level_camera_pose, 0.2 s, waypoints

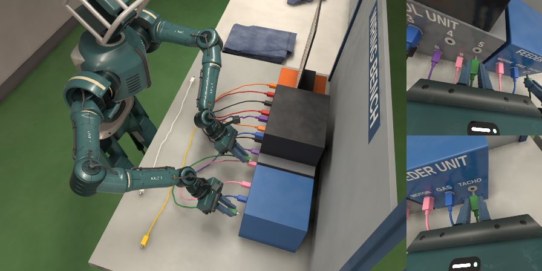R 123 1072 581, 76 62 -22, -29 1 -96, 17. L 179 1044 786, 72 61 -33, -30 -16 -94, 17. Base. Camera 1166, 2 76 65, 100 -3 0
R531768395576562478471501404017 L545761447572561467470484406017 B500500500

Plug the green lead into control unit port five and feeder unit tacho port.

R531768395576562478471501404000 L545761446572561467470484406000
